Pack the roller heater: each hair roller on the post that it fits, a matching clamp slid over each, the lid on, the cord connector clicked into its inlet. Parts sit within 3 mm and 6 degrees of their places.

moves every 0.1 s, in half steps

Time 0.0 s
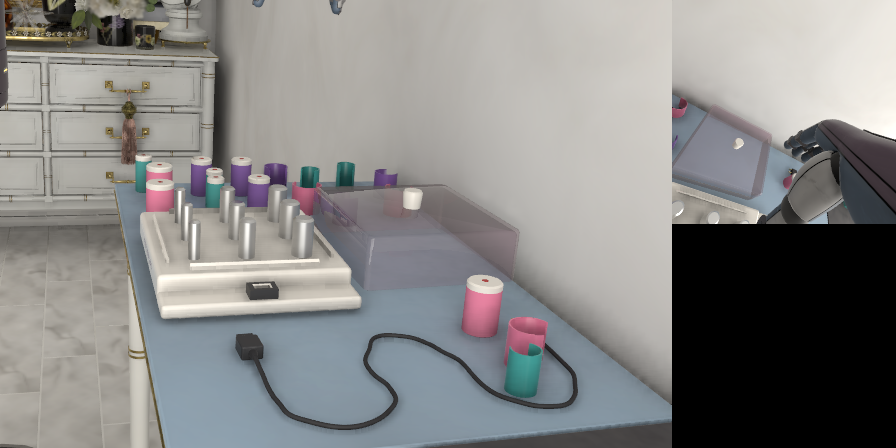C518 R489519540500600500600500500081t513490603i518589604m503590605r489590602l476588586e422479487

R499498501
hold
Ri501500500r500491501l500498501
R497500503m501500500r500464495l502480506
Ri502500500m502500500r502447473l505455497
Rr502457456l506449473
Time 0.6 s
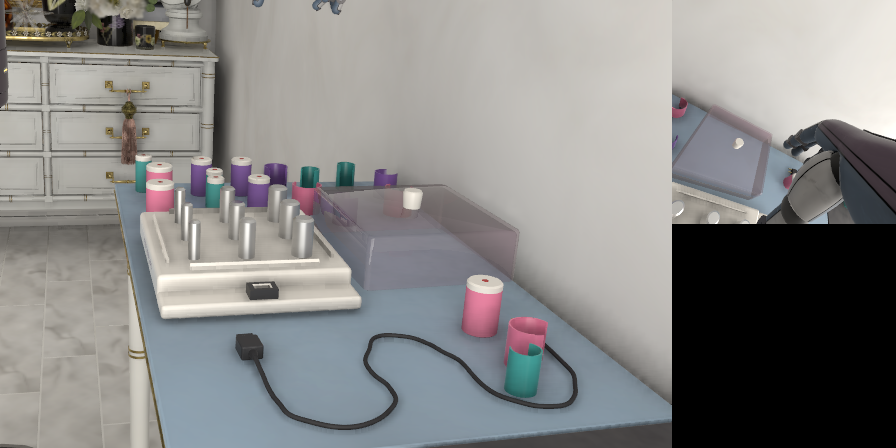C518 R489519540500600500600500500081t513490603i519589604m504590605r489565601l477575591e422479487

Rl503468461
Rl502490471
Rl500500486
Rt500501500i500499500m500499500r500501496
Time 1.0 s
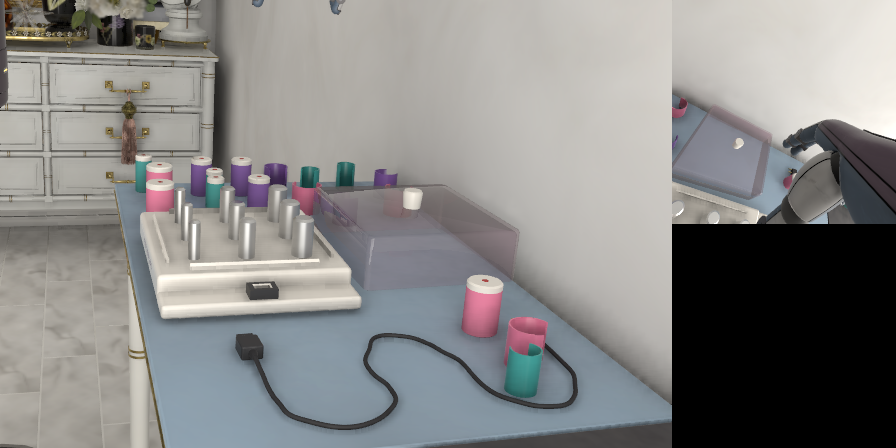C518 R489519540500600500600500500081t513489603i520589604m505590605r491533559l482532554e422479487

R497506508t500512501i500485501m500488500
R495516515t500512501
R492532529500496500500t500514501i500487500m500488500
R490548542500494500500t500511500i500496500m500489500
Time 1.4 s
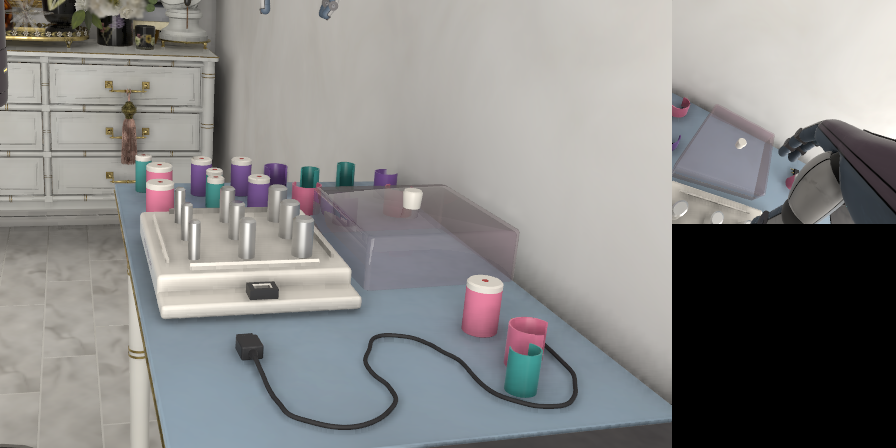C518 R488522542500600500600500501062t513502605i520574605m505578605r491534556l482532551e423479488

R485568557500492500500t500506500i500495500m500495500
R483582567500492500500t500504500m500495500
R479592574500490500500t500506500r500500499l501501499e534516542
R479594577500488500500t501519497i499492499m500491498r500500497l501501498e536518548
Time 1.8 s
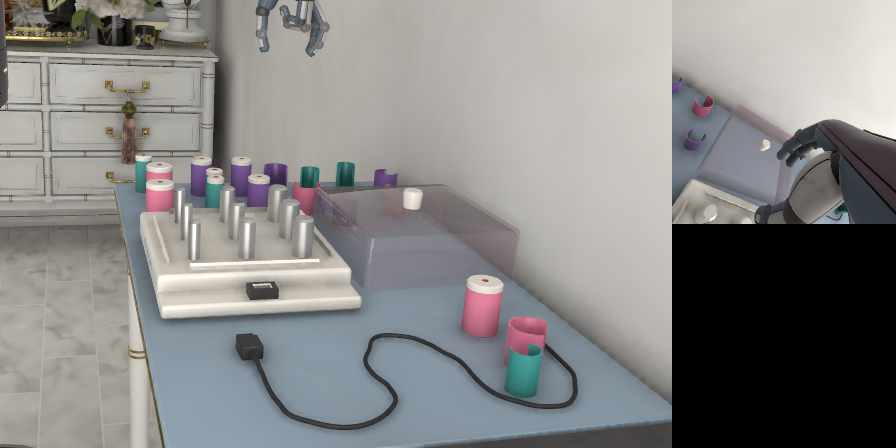C518 R486534552500600500600500505049t513509605i520570605m505571605r491534556l482532551e429482493

R479592577500486500500t500507499i500495500m500496499r500500499l500500499e538522552
R479594577500486500500t500495500i500501500m500501500l500500501
R479594577501486499500r500500501l500500501
R479592577501488499500
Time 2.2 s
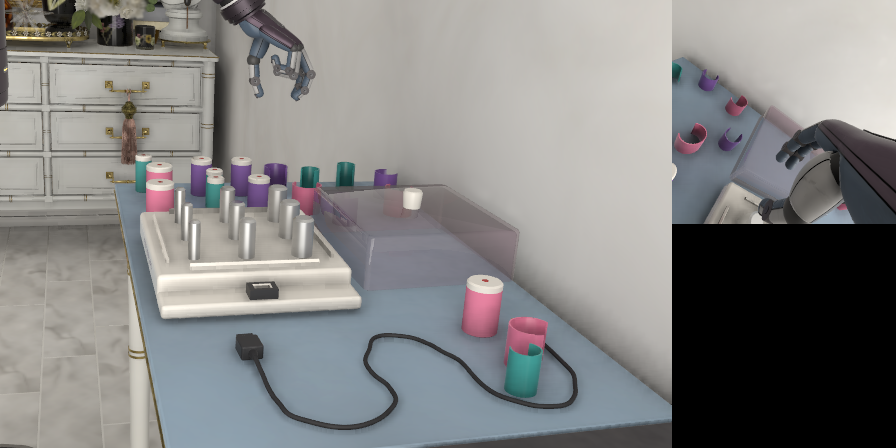C518 R482554568500600500599500515043t513513604i520567605m505568605r491534555l482533550e436488504

R479592577500488500500e542560560
R479594577500488500500e542572560
R479588571500488500500
R480578564501490499500
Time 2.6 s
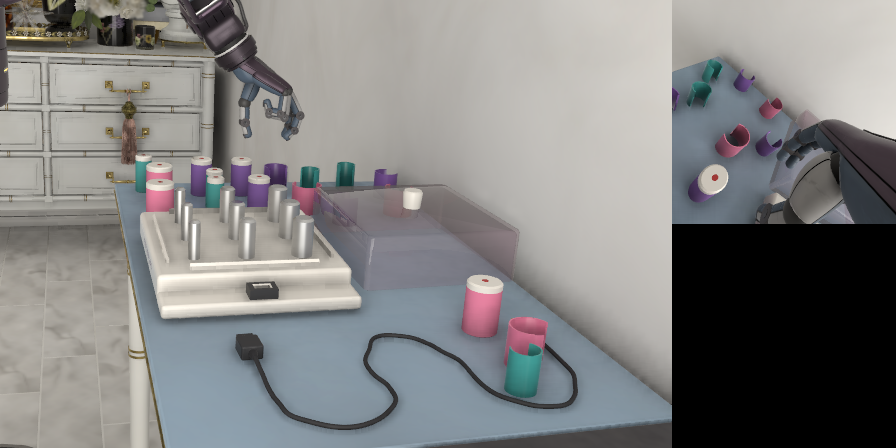C518 R478572582499600500597501523046t513510604i520568605m505569605r491534555l482533550e444500515

R485562552
R487546539501496499500e514554527
R492528524e511544512
Re507530502
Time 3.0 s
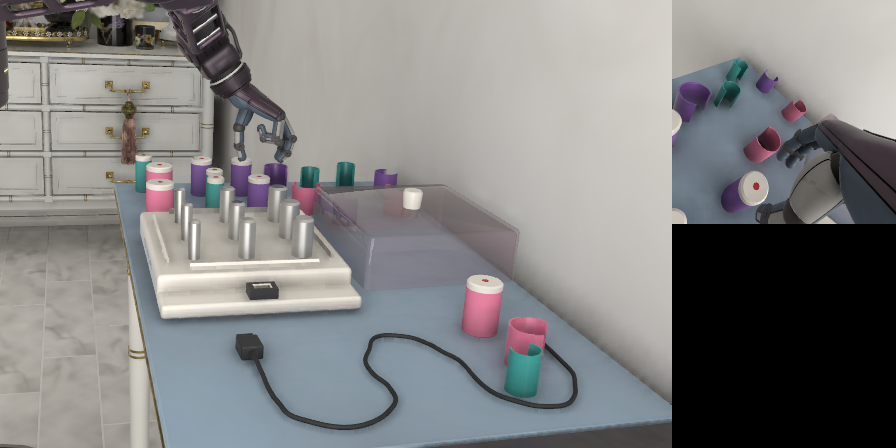C518 R476581589500600500597500526046t513510604i520568605m505569605r491534555l482533550e447510522

R498502504
hold
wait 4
R497498500
hold
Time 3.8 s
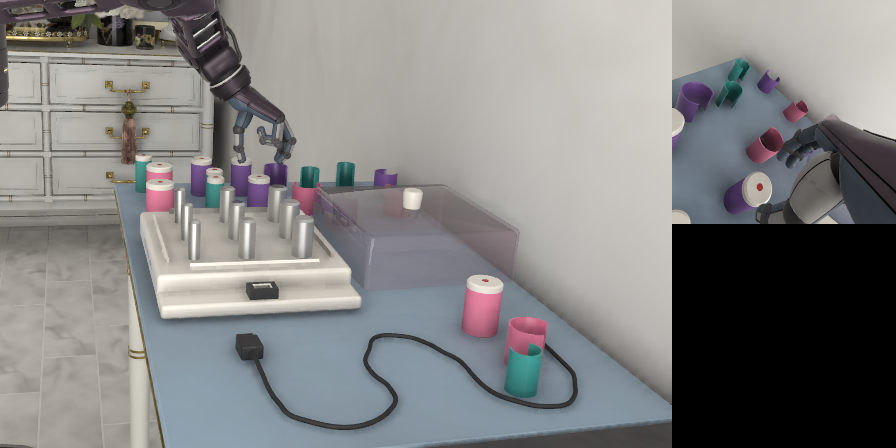C518 R476582590500600500597500526046t513510604i520568605m505569605r491534555l482533550e447511522

hold
hold
R498526504t500506500i500495500m500495500
R501550507
R500562506i500495500m500495500
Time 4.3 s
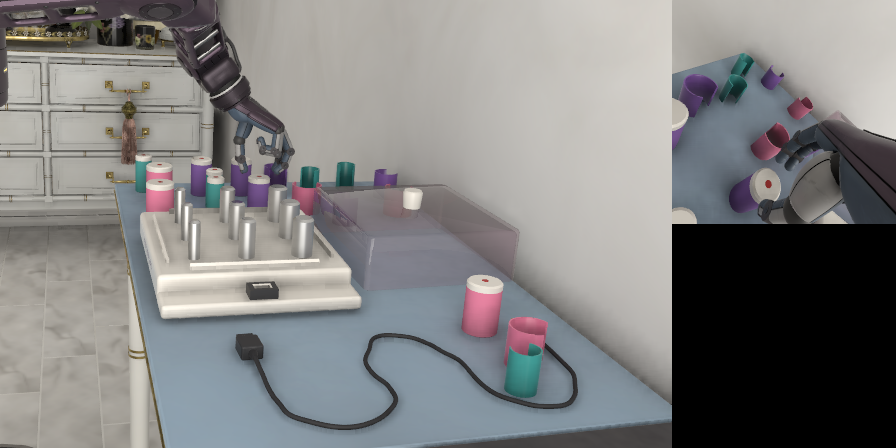C518 R476587590500600500597500526039t513514604i520565605m505565605r491534555l482533550e448514522

R500550503t500504500i500495500m500495500
R499530501t499500500i500495500m500496500e504536499
R499514501t500498500i500496500m500496500e503528494
Ri500501500m500496500
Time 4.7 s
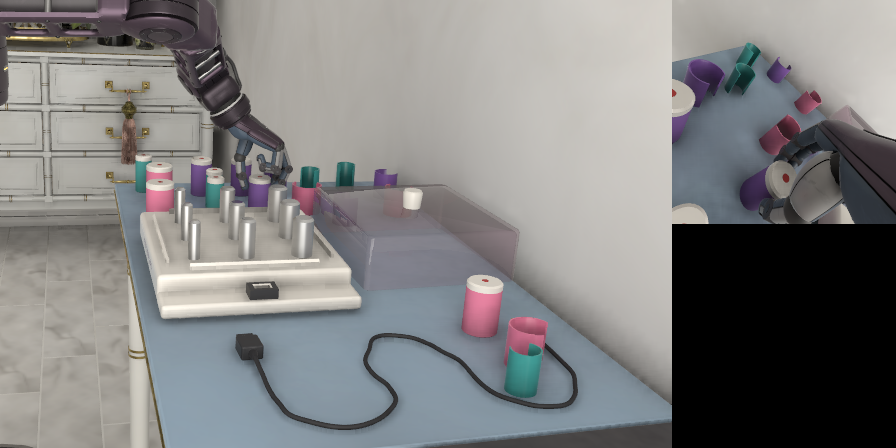C518 R476593591500600500597500526033t512515604i520560605m505560605r491534555l482533550e448521523

Rm500496500
Rm500495500
R497498500t500504500i500498500m500499500
R497486500t500511499i500494499m500498499r500500498l500500499
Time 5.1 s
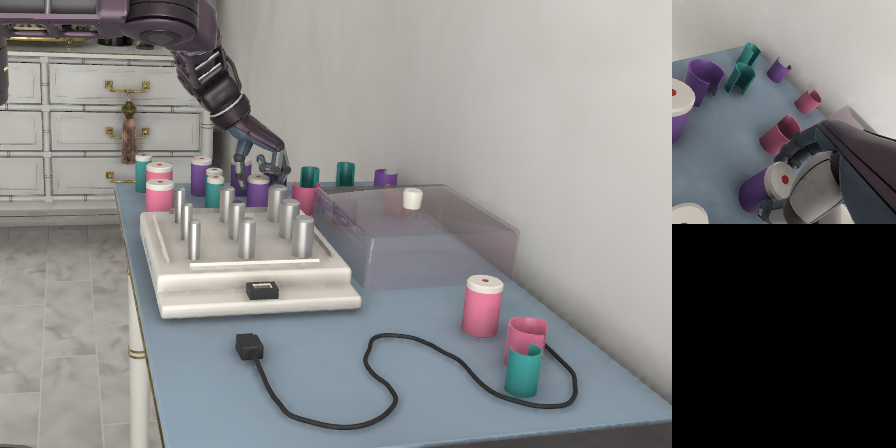C518 R476593591500600500597500526032t513514604i520560605m505557605r491534555l482533550e448521522

R499470499t500510499l501500498
R499448490i500496499m500495498r500500497
R500432476t500510498i499495499m500493498l501500498
R499424449t501512498i499494499m500492498r500500498l501500498
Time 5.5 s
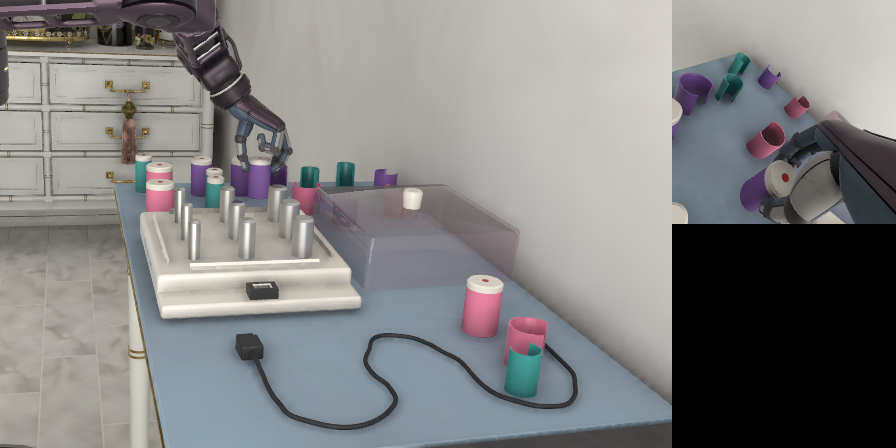C518 R476584588500600500597500526029t513516604i520558605m505558605r492534552l483533547e448516519

R499424425r500500498l500500498e482440421
R501434404t501514497r500500498l500500498
R501448392t501516497i499494499m500492497r500500498l500500498
R503462385t501518496i499493499m500491497r500500498
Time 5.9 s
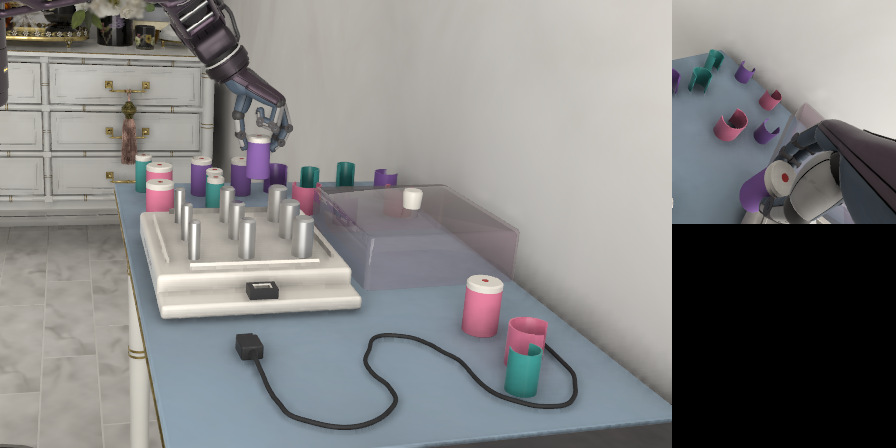C518 R477572570500600501597500526029t513517605i520558605m505557605r492534550l482533545e444507502

R502470381i499492498m499491496r500501498l500501498e455480392
R503476383e447484396
R502476384497500500500r500501499e440488397
R502478384e436498401
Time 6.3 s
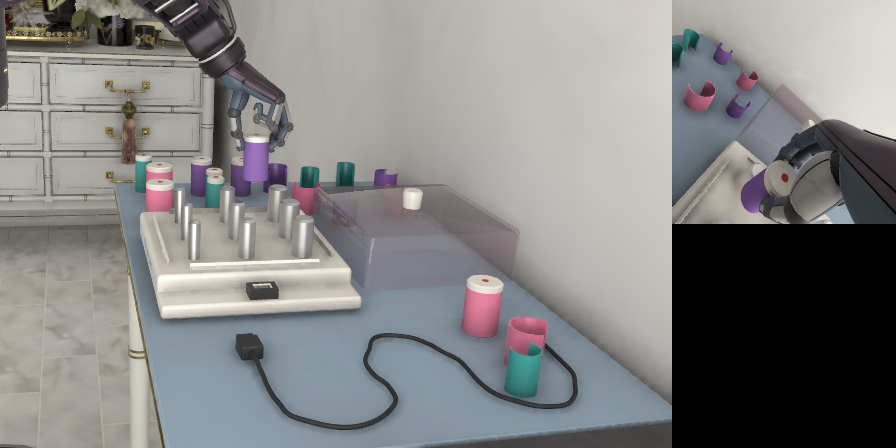C518 R477568547500600500597500526028t513517605i520558605m504557605r492535548l482534543e434504482

R500480383e430502407
R502482384r500501499l500501499e427506415
R502486384
R503490394
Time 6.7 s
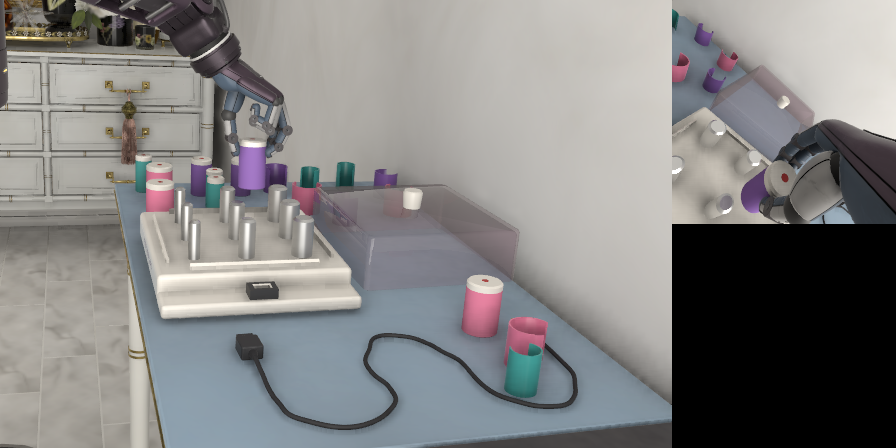C518 R478565525500600500597500526028t513517605i520558605m504557605r492536547l482535543e421505465

R502498405
R501506431
R502514455
R499512479
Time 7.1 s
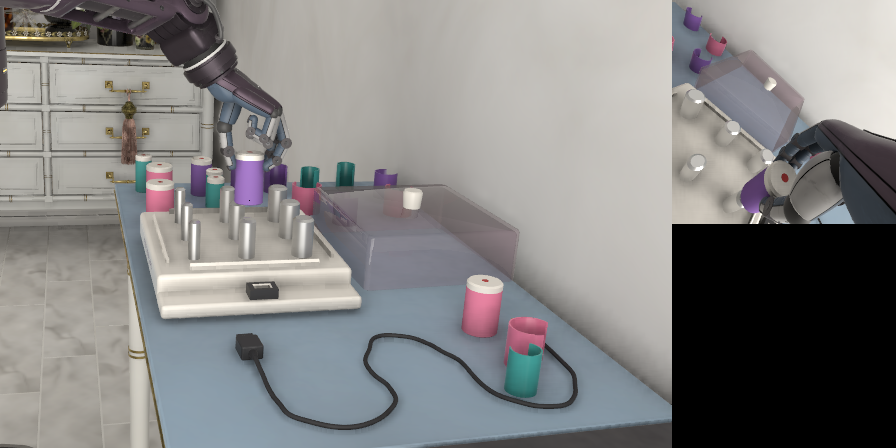C518 R478566512500600500597500526028t513517605i520558605m504557605r492536547l482535543e412509457

Rt500513497i500495499m501494498
hold
hold
Ri499495499
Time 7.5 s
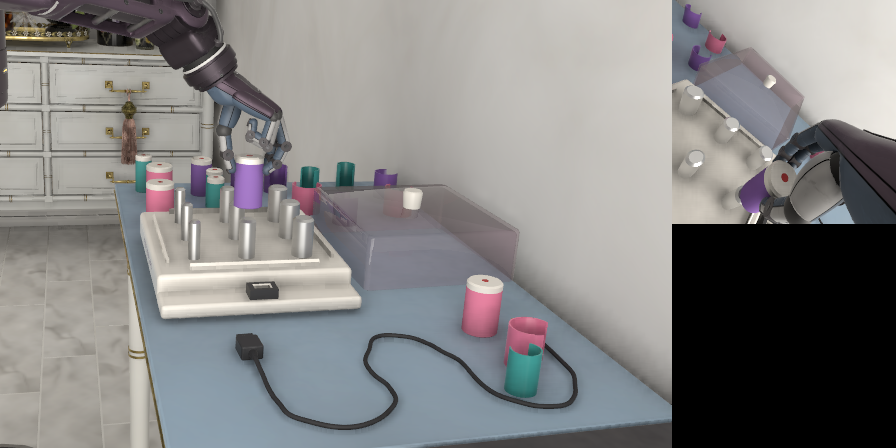C518 R478566511500600500597500526029t513517604i520558605m505557605r492536547l482535543e411510456

hold
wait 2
R501510504507500502500
R503520503514500503500
R501524501
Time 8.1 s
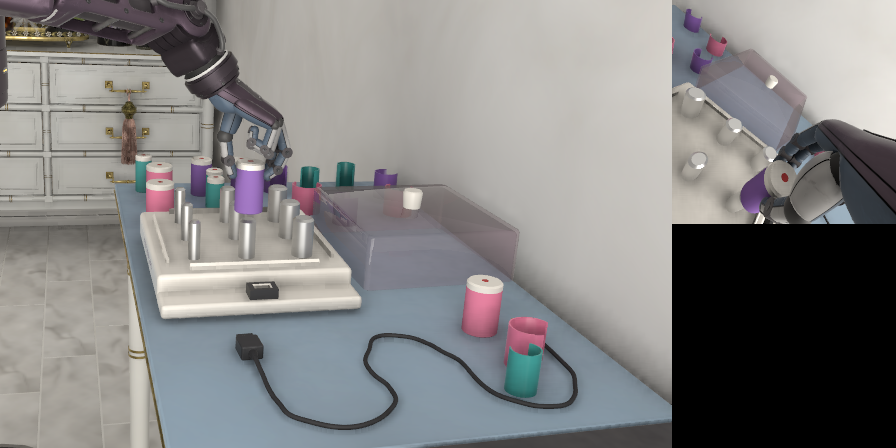C518 R479568512499600504597500526029t513517604i520558605m505557605r492536547l482535543e411511456

R500520500506500500500
R497532503e501506499
R497548503
R500558503
